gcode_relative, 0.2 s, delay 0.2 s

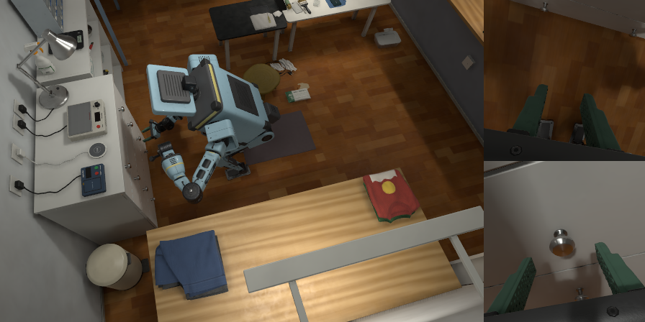R 622 -160 393, 91 0 -42, 0 -100 -1, 70. L 463 200 621, 18 -14 -98, 1 -99 14, 39. Base. Camera 208 1154 2414, -10 -43 -90, -97 23 -1

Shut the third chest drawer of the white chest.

T1 G91 G1 X-27.7 Y-0.4 Z13.5
